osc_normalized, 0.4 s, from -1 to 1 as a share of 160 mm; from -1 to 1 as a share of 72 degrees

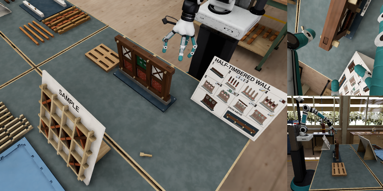R 575 59 375, 34 6 -94, -78 57 -25, 104, tips 0 -69 147, 107 -35 135, 29 41 147, -35 49 148, -110 -35 132. Base. Camera 1220 441 1007, -43 -41 -81, -68 73 -1

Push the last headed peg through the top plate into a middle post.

[0.000, 0.000, 0.000, 0.000, 0.000, 0.000, -0.88, 0.000, -0.076, 0.001, 0.017, -0.003, -0.019, 0.074, 0.102, -0.001, -0.060, 0.082, -0.004, -0.006, -0.002, -0.004, 0.000, 0.000, 0.000]
